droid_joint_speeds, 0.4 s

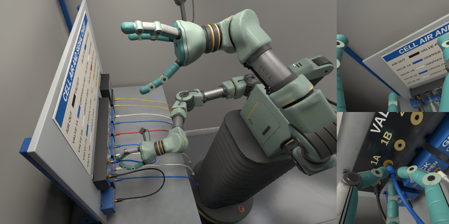R joints 78 4 -80 79 31 -90 -75, 742 40 1063, 96 0 -29, -29 0 -96, 18, tips 0 -17 147, 15 9 146, -15 9 147. L joints 139 10 -95 66 -138 82 -52, 655 42 1535, 98 0 -17, 0 -100 0, 142, tips 0 82 147, 71 -41 147, -71 -41 147. Torso joints 358. Base. Camera 675 392 1732, -20 -64 -74, -97 21 8

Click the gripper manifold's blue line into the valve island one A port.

[-0.08, 0.01, -0.10, -0.01, -0.39, 0.06, 0.17, 0.87, 0.000, 0.000, 0.000, 0.000, 0.000, 0.000, 0.000, 0.000, 0.000, 0.00, 0.00, 0.00, 0.00, 0.00, 0.00, 0.00, 0.00, 0.000, 0.000, 0.000, 0.000, 0.000, 0.000, 0.000, 0.000, 0.000, 0.000, 0.000, 0.000, 0.000]
